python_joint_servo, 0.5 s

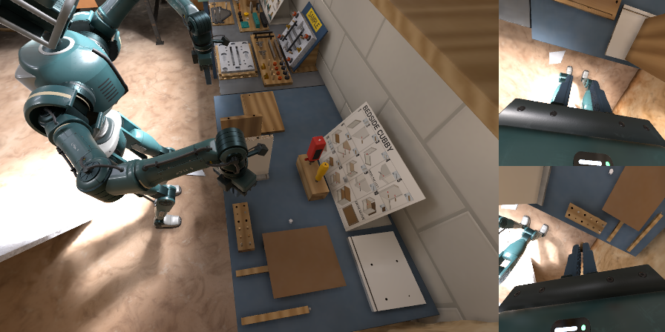R joints 104 58 -90 61 90 -104 -36, 520 -484 1115, 0 -1 -100, 64 -77 1, 6. L joints 127 12 -120 84 -51 76 -121, 471 36 1112, -1 1 -100, 3 -100 -1, 34. Torso joints 430. Base. Camera 508 -777 1712, 9 53 -85, 99 -15 1
right.servo_j([1.817, 1.004, -1.572, 1.065, 1.574, -1.814, -0.635])
right.gripper.move(0.006)
left.servo_j([2.209, 0.206, -2.101, 1.474, -0.888, 1.334, -2.105])
left.gripper.move(0.034)
torso.move(0.430)
base.move(0.000, 0.000, 0.000)

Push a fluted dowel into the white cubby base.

right.servo_j([1.866, 0.785, -1.563, 0.960, 1.605, -1.870, -0.517])
right.gripper.move(0.000)
left.servo_j([2.206, 0.206, -2.103, 1.476, -0.890, 1.330, -2.104])
torso.move(0.432)
